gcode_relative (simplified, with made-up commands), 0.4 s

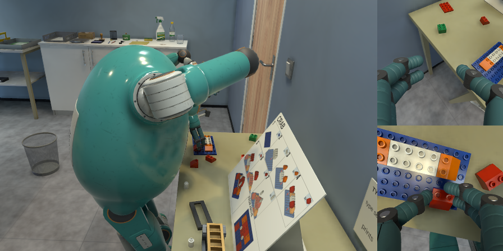R 243 123 834, 28 -9 -95, 5 -99 11, 20, tips 0 -18 145, 12 13 144, -12 24 147. L 377 364 970, 46 -62 -64, -81 -59 -1, 45, tips 0 31 146, 12 -31 146, -12 -30 147. Base. Camera -91 -897 1422, 25 87 -43, 97 -26 2

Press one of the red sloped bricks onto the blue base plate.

T1 G91 G1 X-0.7 Y0.1 Z-1.8 A0.0 B0.0 C0.0 S4.5
T1 M100 (thumb) 0.0 -6.1 2.0
T1 M100 (index) 0.0 -1.1 0.1
T1 M100 (middle) 0.0 11.8 3.6
